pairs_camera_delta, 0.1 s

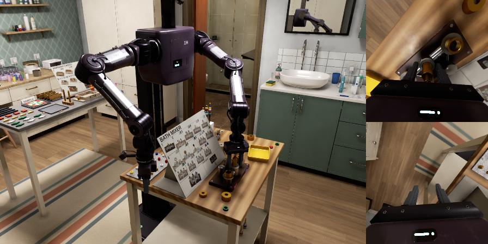R -150 266 1159, 1 92 39, -4 -39 92, 45. L 256 208 1381, 1 92 40, -98 9 -19, 47. Base. Camera 814, -1 -92 -40

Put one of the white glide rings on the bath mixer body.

R: position x=+0 y=+0 z=+0 | L: position x=+0 y=+0 z=+0 rotation rx=-0.1 ry=+0.0 rz=-0.1 grip=+6 | base forward=+0 left=+0 turn_left=+0.0
